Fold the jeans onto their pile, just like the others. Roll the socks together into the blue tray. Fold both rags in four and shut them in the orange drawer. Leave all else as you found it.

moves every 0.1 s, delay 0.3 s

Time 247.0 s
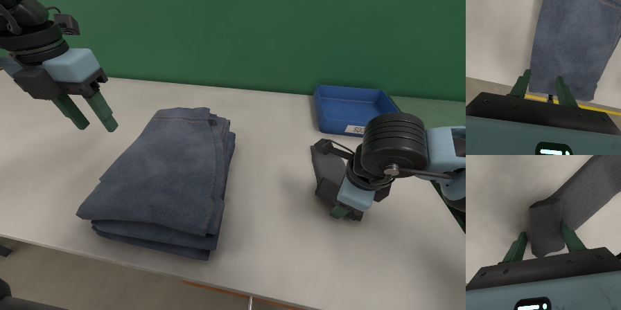C544 R564596317513597520554476581065e622534265 L438552328504600508599497486050e376528287 E510545

R503500504500500499497
R502500503
R502499503501500500497
R502499503
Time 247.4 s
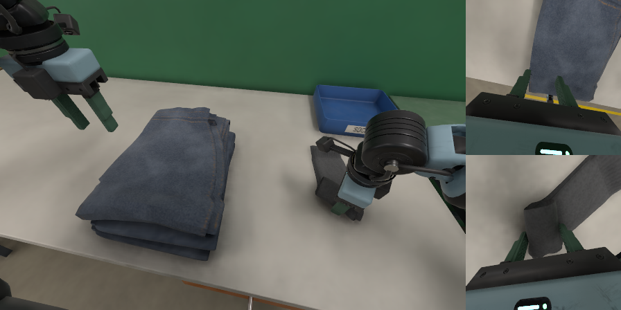C544 R565596318514597520555476580059e622534265 L438552328504600508599497486050e376528287 E510545

R503500503500500500497
R502500503
R502499504500500500497
R502499504
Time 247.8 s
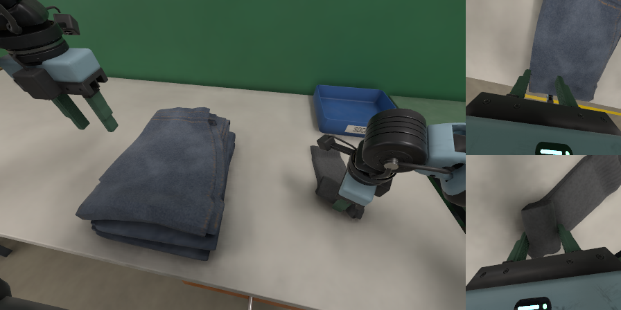C544 R566596319514597520555476580053e622534265 L438552328504600508599497486050e376528287 E510545

R501500502500500500497
hold
R500500500500500500497
hold
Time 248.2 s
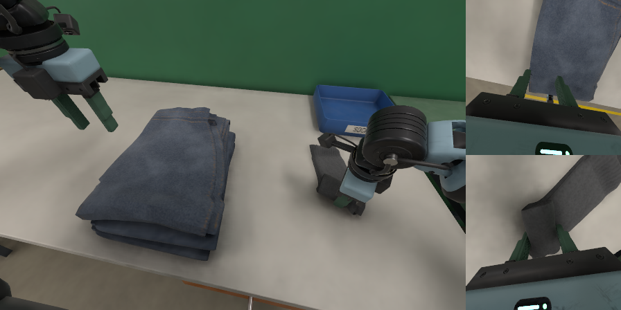C544 R567596321514597520555476580047e622534265 L438552328504600508599497486050e376528287 E510545

R500500500500500500497
hold
R500500500500500500497
hold
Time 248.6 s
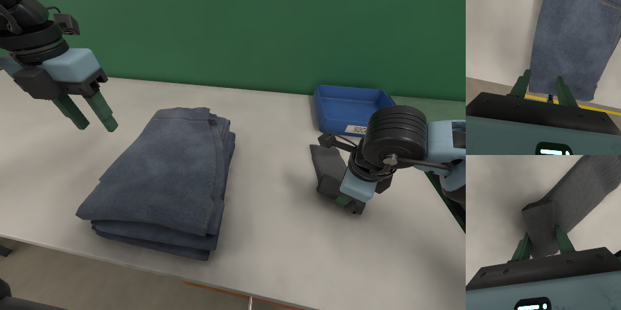C544 R567596321514597520555476580041e622534265 L438552328504600508599497486050e376528287 E510545

R500500500500500500497
hold
R500500500500500500497
hold
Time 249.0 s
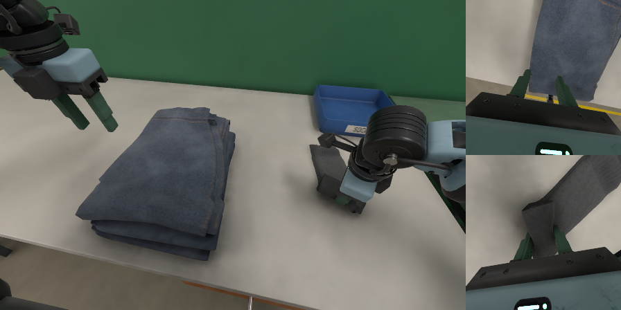C544 R567596321514597520555476580035e622534265 L438552328504600508599497486050e376528287 E510545

R500500500500500500497
hold
R500500500500500500497
hold
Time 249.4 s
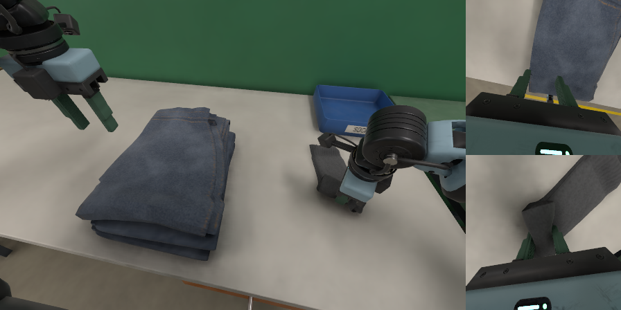C544 R567596321514597520555476580030e622534265 L438552328504600508599497486050e376528287 E510545

R500500500500500500497
hold
R500501500500500500497
hold
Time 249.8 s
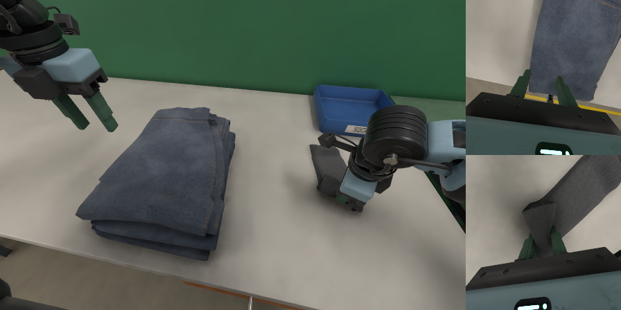C544 R567595321514597520555476580024e622534265 L438552328504600508599497486050e376528287 E510545

R500501500500500500497
hold
R500500500500500500497
hold
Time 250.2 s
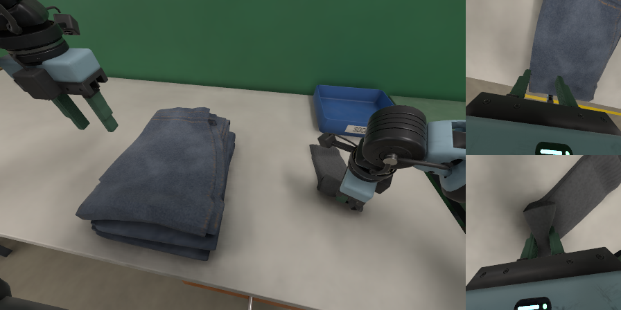C544 R567596321514597520555476580019e622534265 L438552328504600508599497486050e376528287 E510545

R500500500500500500497
hold
hold
hold
hold
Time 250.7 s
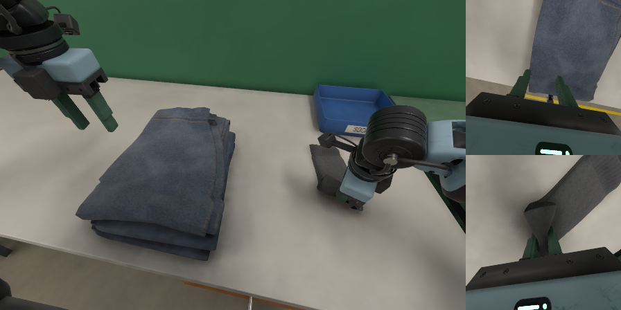C544 R567595321514597520555476580016e622534265 L438552328504600508599497486050e376528287 E510545

R500497502496494503500
R500493504491489505500
R500492506489488506500
R499494506489488506500
R499495506489488506500
R500497506489488505500
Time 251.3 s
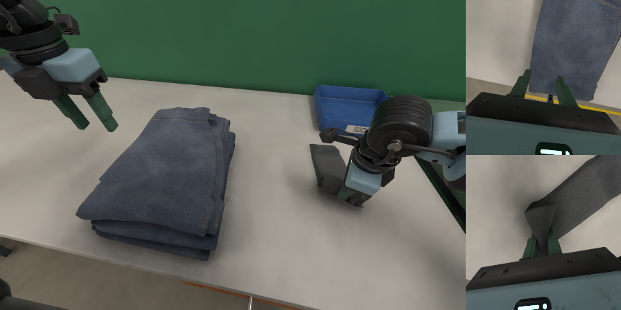C544 R567593322506599511545488588016e622534265 L438552328504600508599497486050e376528287 E510545

R501499506488489504497
R501499506486490503500
R500499506486491503500
R500500506486491502500
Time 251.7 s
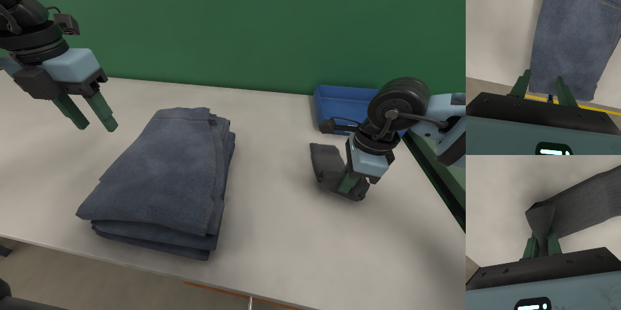C544 R567592324499600494529507595015e618535269 L438552328504600508599497486050e376528287 E510545

R500501507486490502500
R500501508486490502500
R500501508486491503500e471501519
R500500507486492502500e468500519
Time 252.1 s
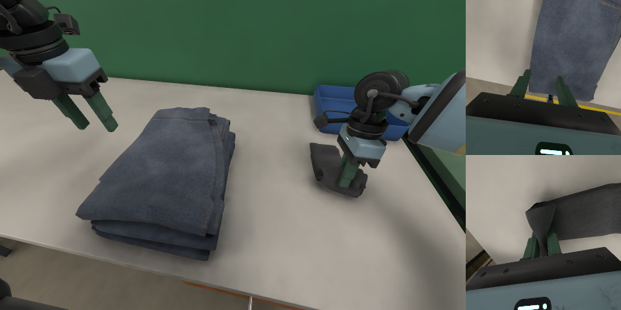C544 R567591327497596472515528595015e610537277 L438552328504600508599497486050e376528287 E510545

R500499505492495501500e479500512
hold
hold
R500500500500500500500
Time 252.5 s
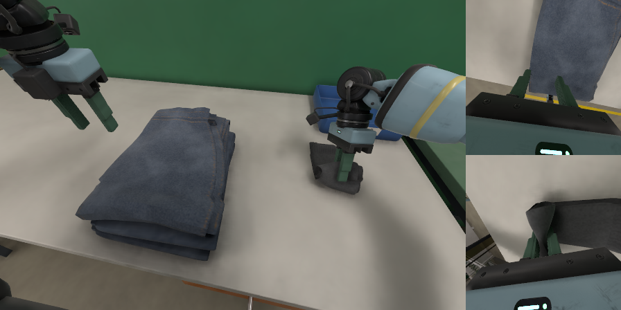C544 R566591330498589455504545589015e598538284 L438552328504600508599497486050e376528287 E510545

hold
hold
hold
R501499504504501500505
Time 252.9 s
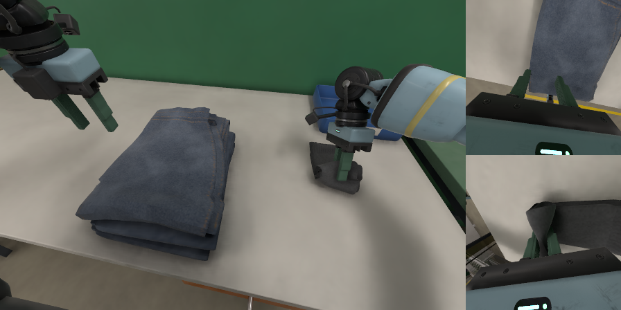C544 R567591330498589455504545589015e598538284 L438552328504600508599497486050e376528287 E510545

R501498509508502500525
R501496512509502499500
R502497512509502499525
R502497513509502499500
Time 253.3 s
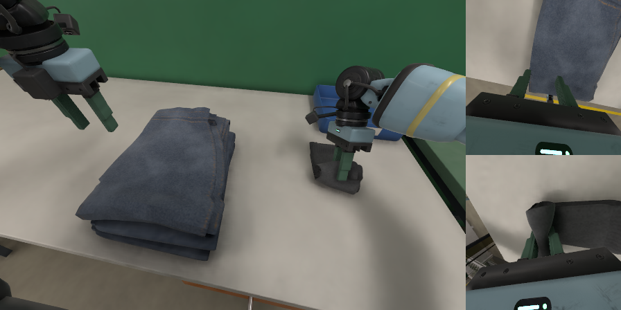C544 R567591332498592460505540591034e599537283 L438552328504600508599497486050e376528287 E510545

R502497513510502499509
R502497514509502500500
R503497515508503500503
R503498516508503499500
